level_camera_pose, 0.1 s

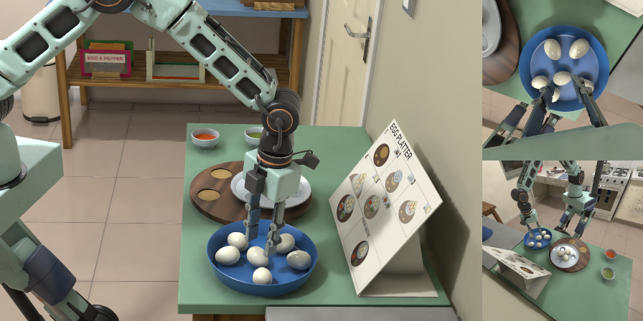R 74 747 1068, -6 100 7, 64 9 -76, 43. Camera 819, 2 48 88, 100 -5 0
R518687517494600507564509424043

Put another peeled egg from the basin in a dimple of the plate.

R518687517494600507564509424053
